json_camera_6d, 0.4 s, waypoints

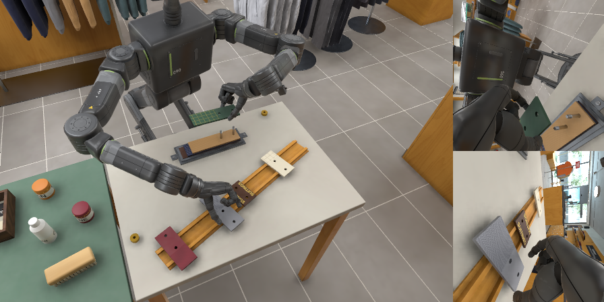R 6 185 924, 45 85 28, 73 -53 44, 45, tips 15 6 124, 15 88 125, 6 44 74, -10 41 66, -21 39 60. L 1 -142 1072, -46 71 54, 40 70 -59, 34, tips 15 -13 124, 15 -78 125, 7 -45 63, -10 -42 56, -22 -42 51. Base. Camera 872, 0 -65 -76
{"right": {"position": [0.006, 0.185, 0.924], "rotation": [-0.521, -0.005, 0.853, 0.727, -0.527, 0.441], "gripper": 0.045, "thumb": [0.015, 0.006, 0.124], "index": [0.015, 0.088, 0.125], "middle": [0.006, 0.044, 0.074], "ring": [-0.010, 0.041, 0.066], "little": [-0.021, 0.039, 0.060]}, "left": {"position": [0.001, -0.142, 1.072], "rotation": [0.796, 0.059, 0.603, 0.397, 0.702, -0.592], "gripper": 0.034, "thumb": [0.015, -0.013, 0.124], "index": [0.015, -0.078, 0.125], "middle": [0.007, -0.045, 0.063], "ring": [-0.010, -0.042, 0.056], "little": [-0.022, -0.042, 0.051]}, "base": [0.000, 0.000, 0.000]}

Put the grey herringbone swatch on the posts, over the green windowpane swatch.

{"right": {"position": [0.007, 0.185, 0.924], "rotation": [-0.521, -0.005, 0.853, 0.727, -0.527, 0.441], "gripper": 0.045, "thumb": [0.015, 0.006, 0.124], "index": [0.014, 0.088, 0.125], "middle": [0.006, 0.044, 0.074], "ring": [-0.010, 0.041, 0.066], "little": [-0.021, 0.039, 0.059]}, "left": {"position": [0.007, -0.100, 1.110], "rotation": [0.821, 0.031, 0.570, 0.389, 0.701, -0.598], "gripper": 0.018, "thumb": [0.015, -0.036, 0.120], "index": [0.017, -0.055, 0.120], "middle": [0.007, -0.044, 0.063], "ring": [-0.010, -0.043, 0.056], "little": [-0.021, -0.041, 0.051]}, "base": [0.000, 0.000, 0.000]}
